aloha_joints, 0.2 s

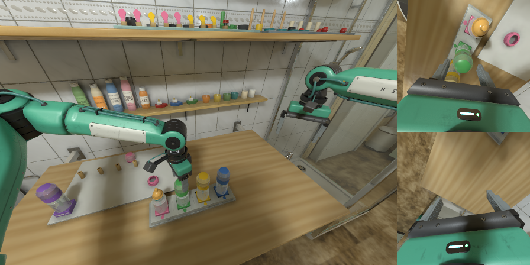R joints 132 54 -122 96 -67 90 -117, 581 -364 1168, 0 0 -100, 47 88 0, 110. L joints 110 31 -106 120 102 -77 30, 458 80 1035, 0 0 -100, 82 57 0, 68. Torso joints 648. Base. Camera 145 1 1459, 83 2 -55, 3 -100 0
[1.922, 0.540, -1.853, 2.096, 1.783, -1.343, 0.529, 0.62, 2.298, 0.938, -2.137, 1.675, -1.164, 1.579, -2.034, 1.00, 0.648, 0.000, 0.000, 0.000]

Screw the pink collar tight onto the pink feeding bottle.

[1.972, 0.586, -1.835, 2.072, 1.845, -1.387, 0.561, 0.62, 2.297, 0.937, -2.138, 1.676, -1.165, 1.577, -2.033, 1.00, 0.649, 0.000, 0.000, 0.000]
